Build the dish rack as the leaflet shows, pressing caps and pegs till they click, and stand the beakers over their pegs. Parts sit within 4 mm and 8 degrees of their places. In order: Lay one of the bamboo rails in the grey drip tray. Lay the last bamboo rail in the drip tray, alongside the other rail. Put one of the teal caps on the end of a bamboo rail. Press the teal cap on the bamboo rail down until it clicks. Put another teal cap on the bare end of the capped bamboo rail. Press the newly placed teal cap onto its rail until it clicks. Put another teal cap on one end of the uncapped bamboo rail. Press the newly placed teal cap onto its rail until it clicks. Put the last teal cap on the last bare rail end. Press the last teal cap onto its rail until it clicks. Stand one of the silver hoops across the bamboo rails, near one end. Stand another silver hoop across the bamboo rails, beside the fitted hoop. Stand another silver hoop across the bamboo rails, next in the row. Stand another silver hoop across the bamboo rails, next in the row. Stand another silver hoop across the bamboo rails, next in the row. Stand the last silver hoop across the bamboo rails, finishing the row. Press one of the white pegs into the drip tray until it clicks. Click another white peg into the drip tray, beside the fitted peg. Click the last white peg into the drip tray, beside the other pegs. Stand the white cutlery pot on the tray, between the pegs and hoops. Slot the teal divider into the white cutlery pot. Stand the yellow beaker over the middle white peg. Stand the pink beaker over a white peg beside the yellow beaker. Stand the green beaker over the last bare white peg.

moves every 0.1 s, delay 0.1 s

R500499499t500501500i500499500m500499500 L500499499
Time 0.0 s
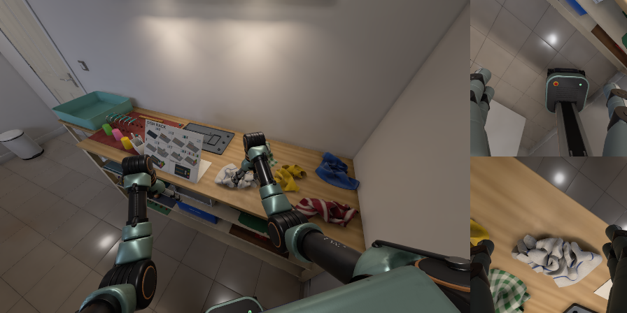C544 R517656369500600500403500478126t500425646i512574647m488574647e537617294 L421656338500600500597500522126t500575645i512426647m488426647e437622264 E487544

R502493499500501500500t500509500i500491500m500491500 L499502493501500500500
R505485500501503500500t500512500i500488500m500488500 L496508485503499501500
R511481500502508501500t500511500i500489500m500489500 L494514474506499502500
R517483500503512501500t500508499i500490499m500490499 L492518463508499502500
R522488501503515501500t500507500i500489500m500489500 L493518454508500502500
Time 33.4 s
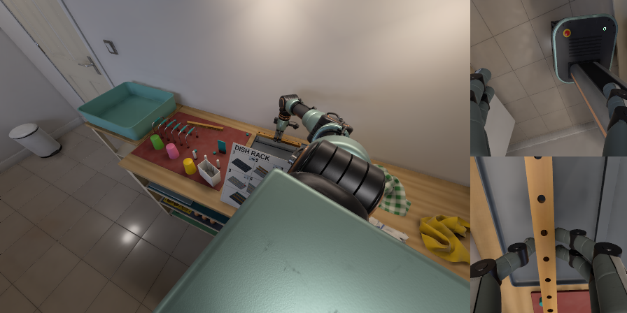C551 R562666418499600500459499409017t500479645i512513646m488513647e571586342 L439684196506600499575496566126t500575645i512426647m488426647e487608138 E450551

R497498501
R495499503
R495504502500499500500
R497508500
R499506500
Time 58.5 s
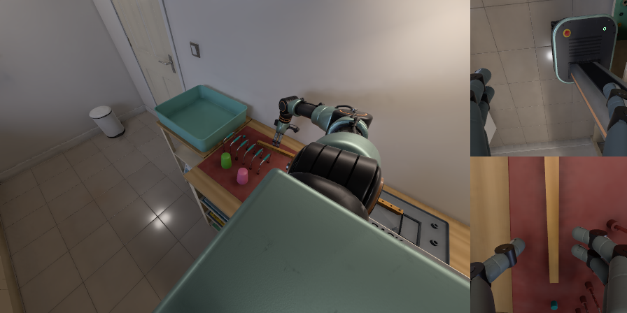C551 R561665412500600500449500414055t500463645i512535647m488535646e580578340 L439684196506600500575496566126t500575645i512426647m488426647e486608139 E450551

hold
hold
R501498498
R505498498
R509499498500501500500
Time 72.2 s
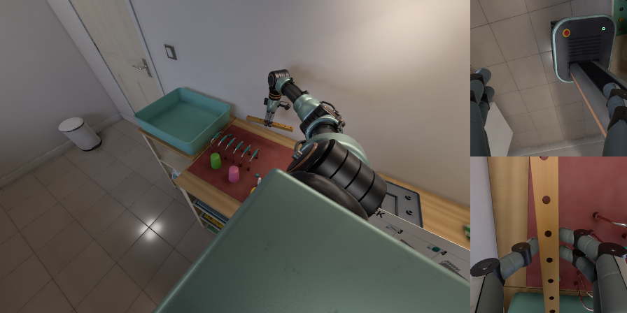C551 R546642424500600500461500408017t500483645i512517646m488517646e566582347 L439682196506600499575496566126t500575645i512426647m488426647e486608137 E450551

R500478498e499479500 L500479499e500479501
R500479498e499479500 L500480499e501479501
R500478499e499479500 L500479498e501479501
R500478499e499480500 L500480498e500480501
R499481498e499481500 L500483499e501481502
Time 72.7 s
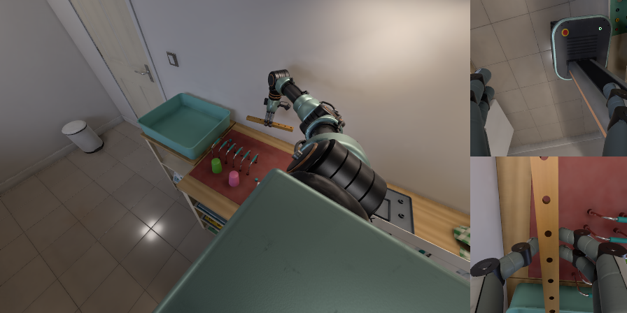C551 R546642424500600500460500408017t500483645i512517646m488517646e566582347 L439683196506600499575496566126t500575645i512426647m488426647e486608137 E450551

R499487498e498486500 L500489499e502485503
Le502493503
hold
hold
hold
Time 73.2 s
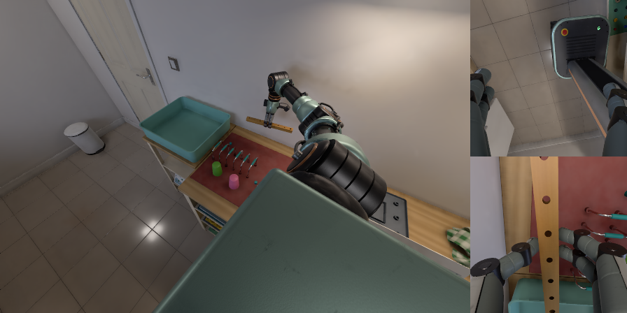C551 R546643424500600500460500408017t500483645i512517646m488517646e565583347 L439684196506600499575496566126t500575645i512426647m488426647e487608139 E450551

hold
B499500498
B490503488
B477507471
B464511454
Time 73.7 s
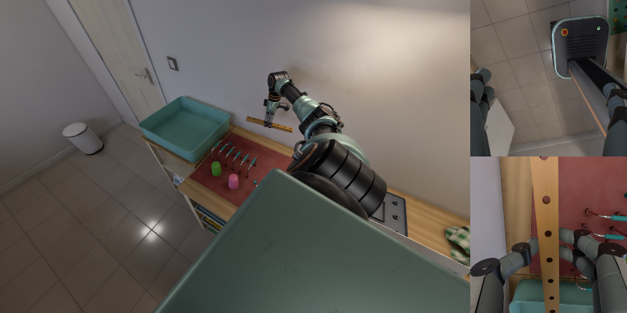C551 R546643424500600500461500408017t500483645i512517646m488517646e566583346 L440684196507600499575496566126t500575645i512426647m488426647e488608137 E450551

R507494492 B457512445
B458512447
B467509458
B481506476
B491501487
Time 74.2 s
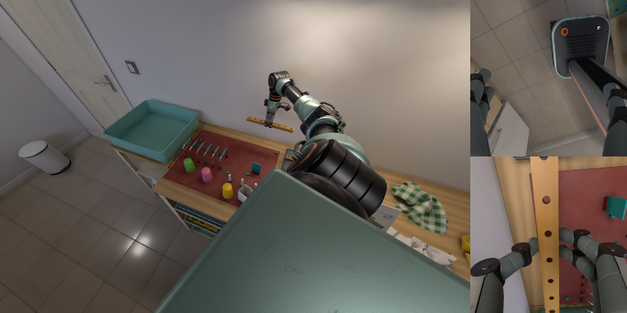C551 R545642425499600501460500408017t500483645i512517646m488517646e562582349 L438684197505600500575496566126t500575645i512426647m488426647e483608140 E450551

B487498479
B473496462
B462495449
B458494446
B462495452
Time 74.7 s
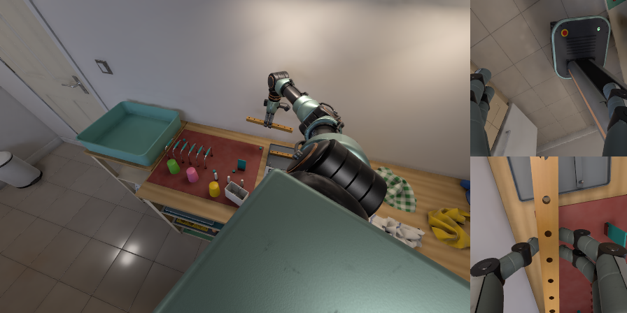C551 R548644423501600499460500408017t500483645i512517646m488517646e571582343 L442684195507600499575495566126t500575645i512426647m488426647e492607135 E450551

B475497468
hold
hold
hold
hold
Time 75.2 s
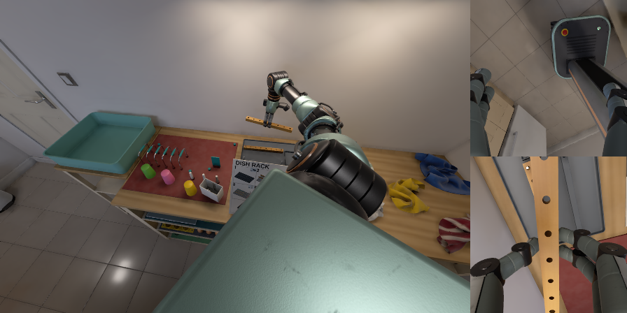C551 R544643425500600500461500408017t500483645i512517646m488517646e562583349 L437684197506600500575496566126t500575645i512426647m488426647e484609140 E450551

hold
hold
hold
hold
hold
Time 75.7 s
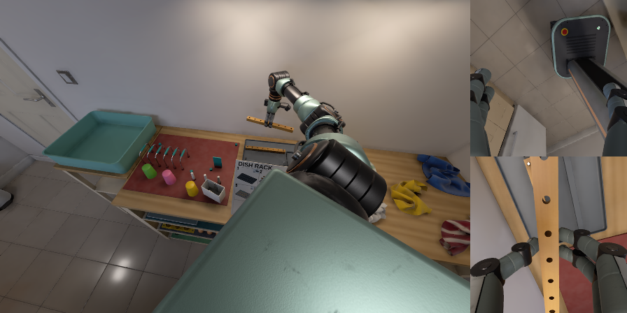C551 R546643424500600500460500408017t500483645i512517646m488517646e564582347 L439684196506600500575496566126t500575645i512426647m488426647e485608139 E450551

hold
R490499496500499500500
R483498489500497500500
R475498480500494500500
R471498474500491500500
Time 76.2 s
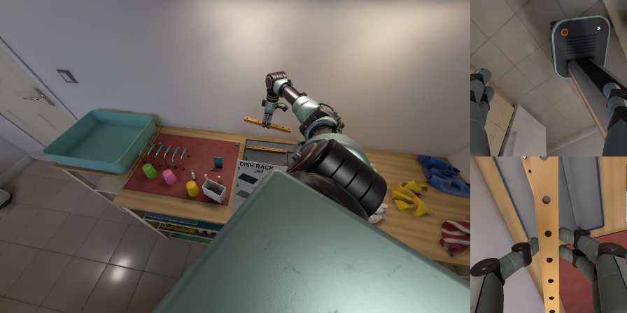C551 R544643423500600500461500408017t500483645i512517646m488517646e566583346 L440684196506600499575496566126t500575645i512426647m488426647e488608138 E450551

R481501471500490500500
R496506471500491501500
R511519473499492501500
R520532478499493501500
R522542483499495501500
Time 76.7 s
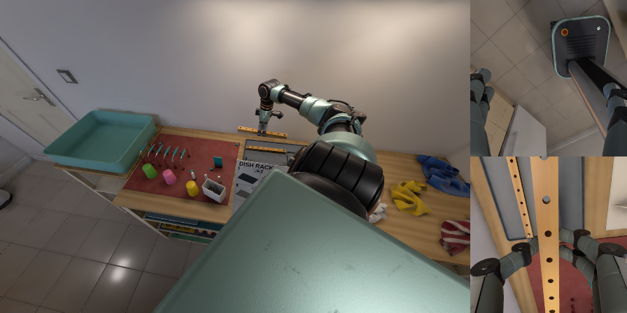C551 R536647409500600500477500403017t500483645i512517646m488517646e578576342 L440684196506600499575496566126t500575645i512426647m488426647e487608139 E450551

R518545489500496500500
R513548493500498500500
R509549495500499500500
R506549495500499500500
R503544497
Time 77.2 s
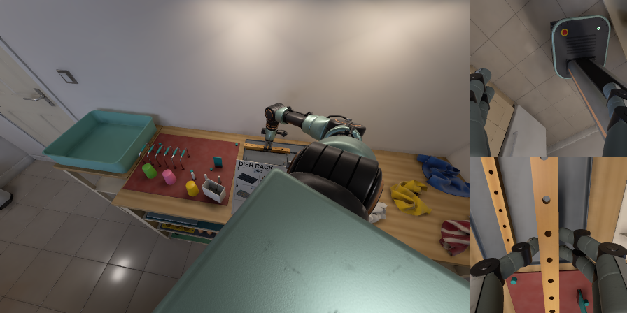C551 R545673403499600499484499401017t500483645i512517646m488517646e578588336 L439684196506600499575496566126t500575645i512426647m488426647e487608138 E450551

R501535498
R499524498
R499511499
hold
hold
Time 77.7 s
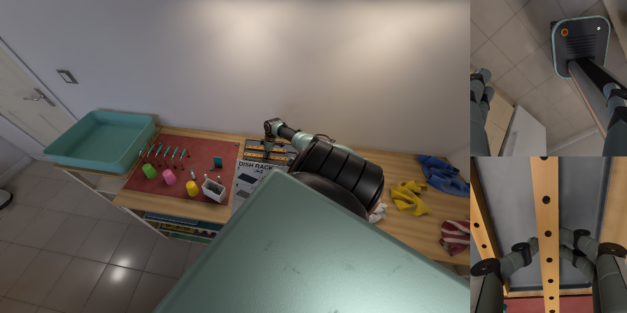C551 R545689403499600499484499401017t500483645i512517646m488517646e569601333 L439684196506600499575496566126t500575645i512426647m488426647e487608138 E450551

hold
hold
R500498499
R501498499
hold
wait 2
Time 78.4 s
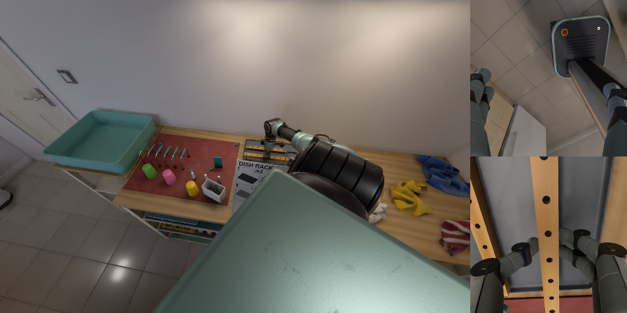C551 R546689403500600499484499401017t500483645i512517646m488517646e569600333 L439684196506600499575496566126t500575645i512426647m488426647e487608138 E450551

R500502499500499500500
R500506499499499500500
R499507498499499500500
R499506498
R500505499
R500504499
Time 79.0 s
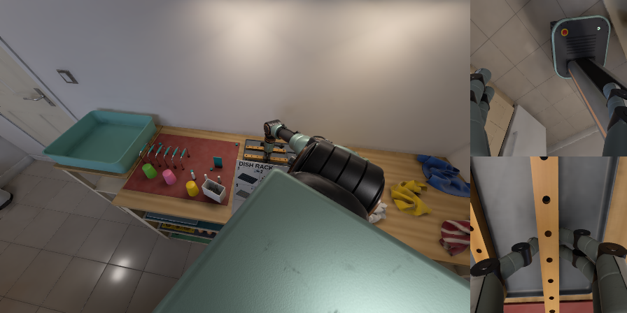C551 R546692403500600498486498401017t500483645i512517646m488517646e566602333 L439684196506600499575496566126t500575645i512426647m488426647e487608138 E450551

R500503498
hold
hold
hold
R500505499
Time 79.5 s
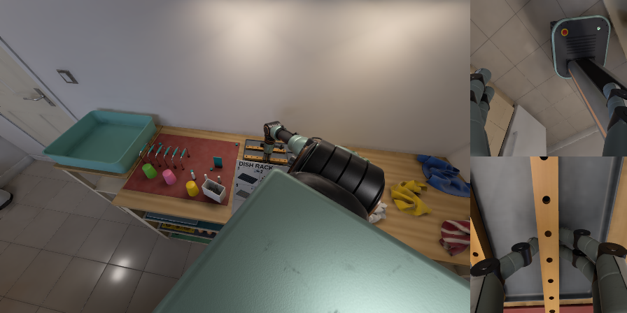C551 R546694403500600498486498401017t500483645i512517646m488517646e565603333 L439684196506600499575496566126t500575645i512426647m488426647e487608138 E450551

R500511499
R500512499
R500509500
R500504499
R500500499
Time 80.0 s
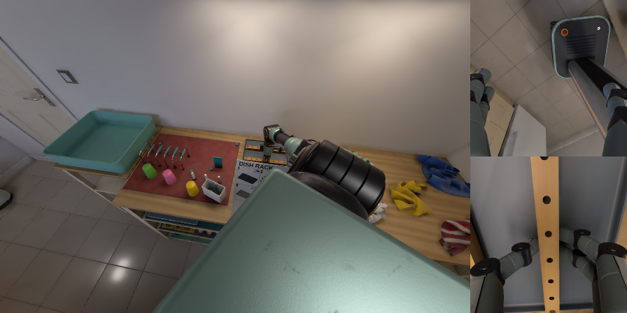C551 R546699403499600498486498401017t500483645i512517646m488517646e560605334 L439684196506600499575496566126t500575645i512426647m488426647e487608138 E450551

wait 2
Rt500505498i500496499m500496499
Rt500499500i500499500m500499500
Rt500498500i500502500m500502500
Rt500497500i500503500m500503500
Rt500497500i500504500m500504500
Rt500495500i500505500m500505500
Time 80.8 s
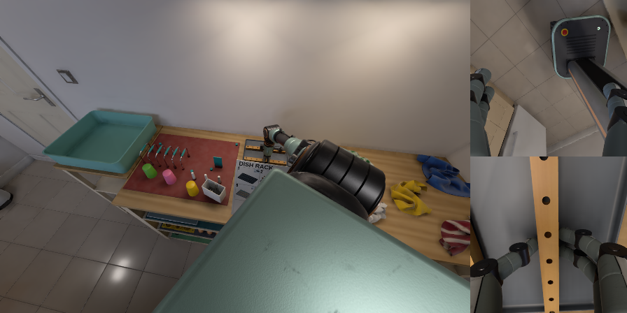C551 R546699403500600498486498401022t500480645i512519646m488519646e560605334 L439684196506600499575496566126t500575645i512426647m488426647e487608139 E450551

hold
hold
hold
hold
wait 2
R500489499t500502500i500499500m500499500
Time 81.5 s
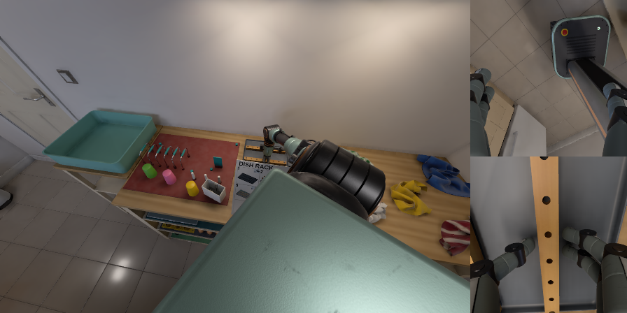C551 R546699403500600498486498401031t500475645i512524646m488523647e560605334 L439684196506600499575496566126t500575645i512426647m488426647e487608138 E450551

R500479499500501500500t500505499i500496499m500496499
R501475499500504500500t500502500i500499500m500499500
R501477499500507500500t500505499i500496499m500495499
R502477500500512500500t500498501i500500501m500501501
R503478500500516500500
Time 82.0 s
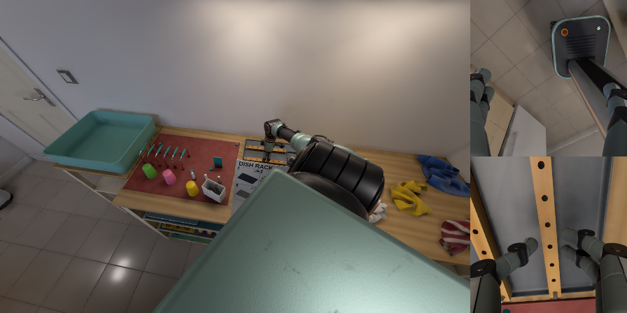C551 R546690403500600498479498402024t500479645i512521646m488521646e567601334 L439684196506600499575496566126t500575645i512426647m488426647e487608139 E450551

R505482501500517500500
R507488501500516500500m500501500
R507494501500514500500
R506497501500513500500
R506498501500513499500
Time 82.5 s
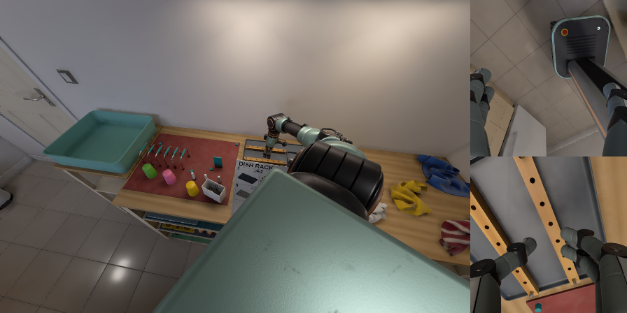C551 R549683404500600499451499413028t500477646i512522647m488522647e573595335 L439684196506600499575496566126t500575645i512426647m488426647e487608139 E450551

R507498501501515499500
R506499501501516500500
R504499500501516500500
R502499500500513500500
R501499499500509500500
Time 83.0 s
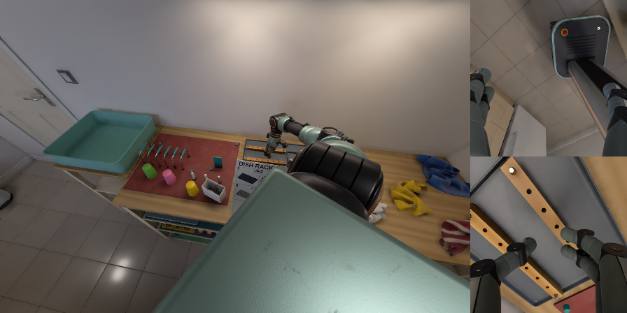C551 R552683405500600500429500429028t500477646i512522647m488522647e574594335 L439684196506600499575496566126t500575645i512426647m488426647e487608138 E450551

R500499499500504500500
hold
hold
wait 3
R499499498
hold
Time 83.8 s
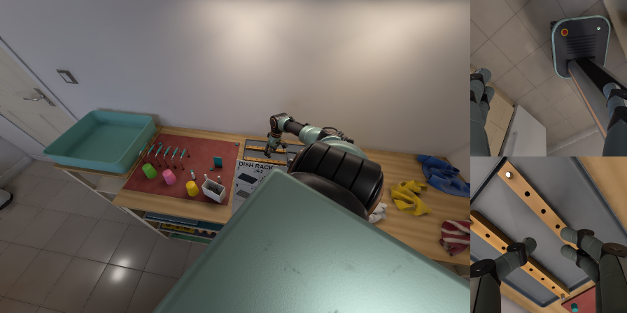C551 R552683405500600499426499433028t500477646i512522647m488522647e574594335 L439684196506600499575496566126t500575645i512426647m488426647e487608138 E450551

hold
hold
B503501503
B513504511
B528508523
B541513535
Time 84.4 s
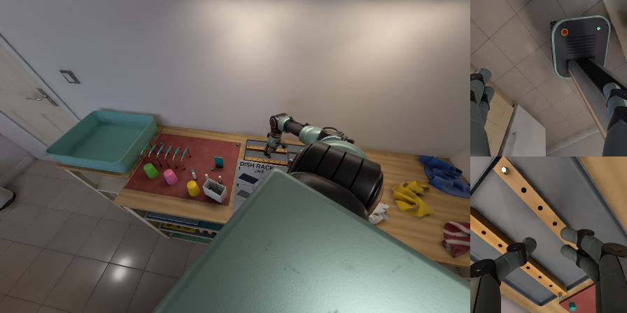C551 R552683405500600499426499433028t500477646i512522647m488522647e571594336 L439684196506600500575496566126t500575645i512426647m488426647e485608139 E450551

B550516543
B556519548
B556518548
B553517546
B545515539
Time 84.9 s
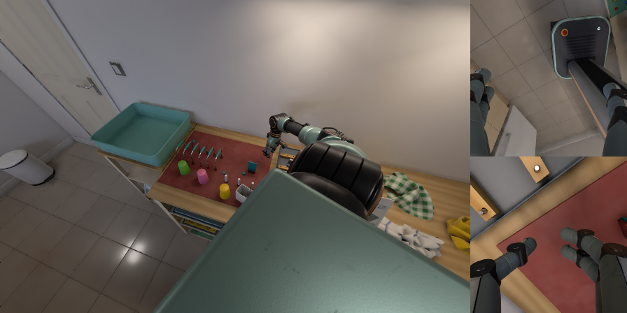C551 R553683404500600499426500433028t500477646i512522647m488522647e576594333 L440684196507600499575496566126t500575645i512426647m488426647e488608137 E450551

B533511528
B519506517
B508501508
B511497510
B524492520
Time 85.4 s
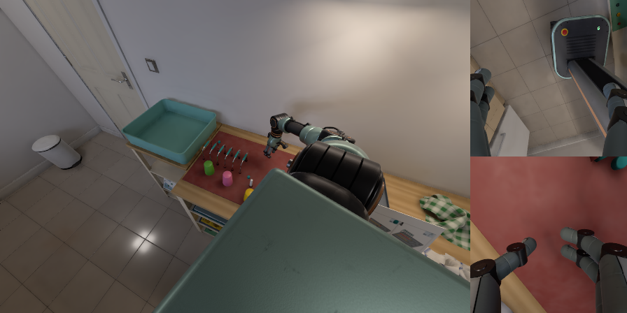C551 R554683404501600499426500433028t500477646i512522647m488522647e577594334 L441684196507600499575495566126t500575645i512426647m488426647e490607137 E450551

B539489530
B551487539
B558486545
B560486547
B557486545
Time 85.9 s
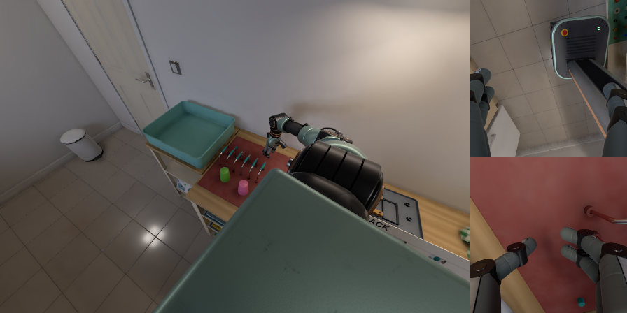C551 R551684405500600499426499433028t500477646i512522647m488522647e572595335 L438684197506600499575496566126t500575645i512426647m488426647e486609139 E450551

B551488541
B541490534
B530493525
B516496513
hold
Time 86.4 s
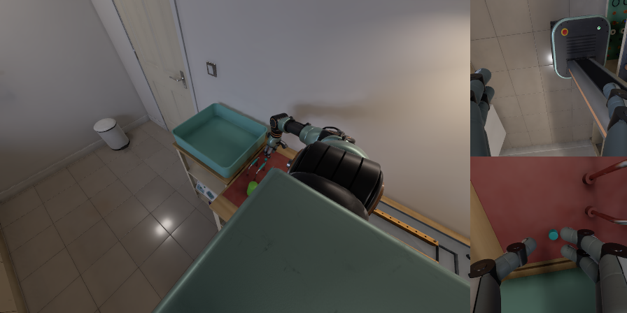C551 R553683404500600499426500433028t500477646i512522647m488522647e574594335 L440684195506600499575496566126t500575645i512426647m488426647e487608138 E450551

hold
hold
hold
hold
hold
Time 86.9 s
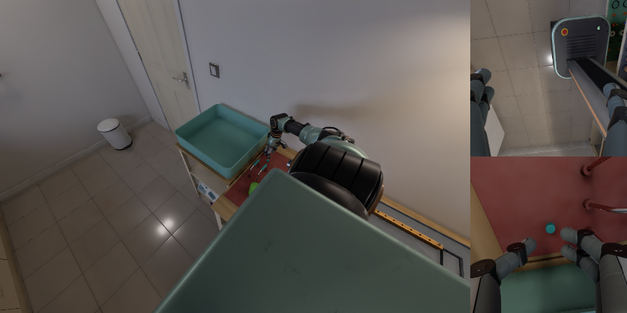C551 R552683405500600500426500433028t500477646i512522647m488522647e573594336 L439684197506600500575496566126t500575645i512426647m488426647e486608139 E450551

hold
hold
hold
hold
R500507499
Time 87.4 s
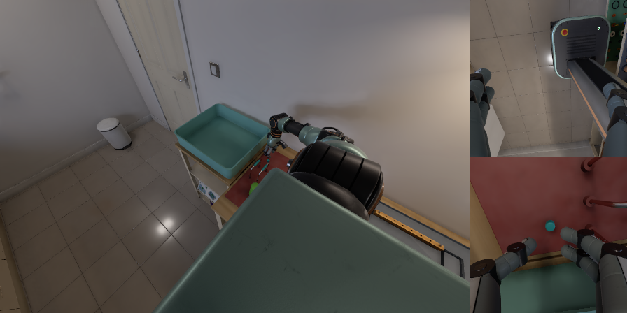C551 R552683405500600499426499433028t500477646i512522647m488522647e574594335 L439684196506600499575496566126t500575645i512426647m488426647e487608138 E450551

R499517500501500500500
R498522500
R499523500
R500521500
R500519499
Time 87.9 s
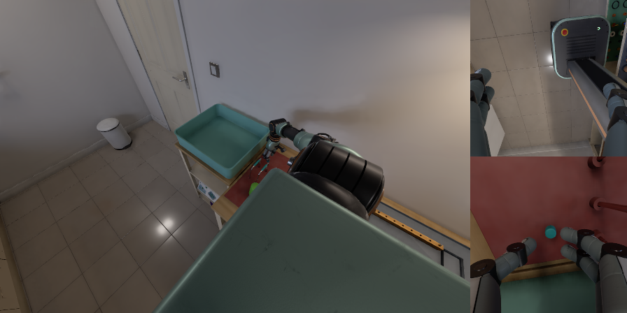C551 R552692405500600500426500433028t500477646i512522647m488522647e568600334 L439684196506600499575496566126t500575645i512426647m488426647e487608138 E450551

R500515498
R500511498
R500505499
hold
R500499499
